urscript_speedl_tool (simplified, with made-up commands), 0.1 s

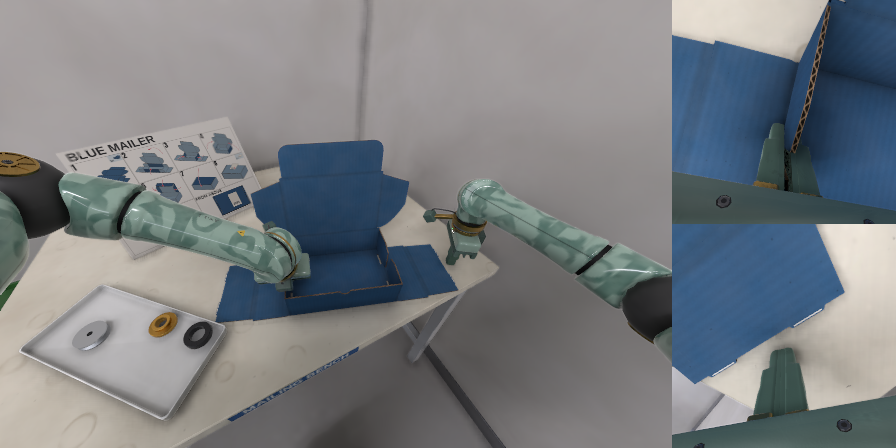R 316 484 394, 5 100 0, 21 -1 98, 0. L -118 479 334, -6 91 42, 99 0 15, 3. Base. Head 0 42. Camera 497, 0 67 75, 100 0 0

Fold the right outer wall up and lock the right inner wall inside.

right: speedl(in_tool([0.017, -0.013, -0.011, 0.00, 0.00, 0.00]), a=5)
right: rq_move(254)
left: speedl(in_tool([0.000, 0.000, 0.000, 0.00, 0.00, 0.00]), a=5)
left: rq_move(255)
set_base([0.000, 0.000, 0.00])
set_head([0.00, 0.00])
